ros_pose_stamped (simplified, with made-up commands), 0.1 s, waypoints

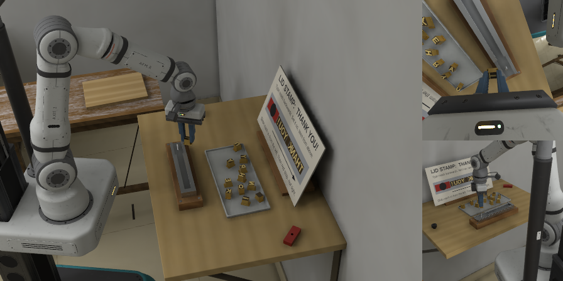R 414 195 100, 0 0 -100, -99 13 0, 17. Camera 725 -1154 1242, -13 75 -64, 99 13 -5
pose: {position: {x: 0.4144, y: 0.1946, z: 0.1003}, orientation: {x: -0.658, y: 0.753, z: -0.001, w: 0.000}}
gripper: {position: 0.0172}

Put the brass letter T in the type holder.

pose: {position: {x: 0.3847, y: 0.1906, z: 0.0943}, orientation: {x: -0.811, y: 0.585, z: -0.002, w: 0.002}}
gripper: {position: 0.0000}
